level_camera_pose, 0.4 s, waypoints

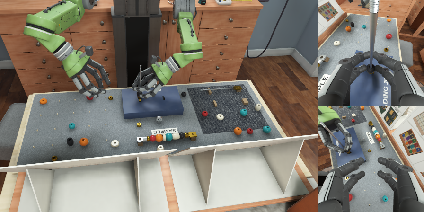R -163 573 641, 64 76 -12, -19 0 -98, 30, tips 18 -23 147, 18 23 147, -18 23 147, -18 -23 147. L -42 658 734, -77 58 -27, -33 0 94, 0, tips 18 9 146, 18 -6 146, -18 -17 146, -18 17 146. Base. Camera 757, 4 71 70, 100 -6 0
R459643410564576488481500402030t500500500i500500500m500500500r500500500 L489665434423558473467500594000t500500500i500500500m500500500r500500500 B500500500

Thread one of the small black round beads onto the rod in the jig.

Rt500499500 L489665434423558473467500594039t500517501i500478501m500491500r500509501 B501499500
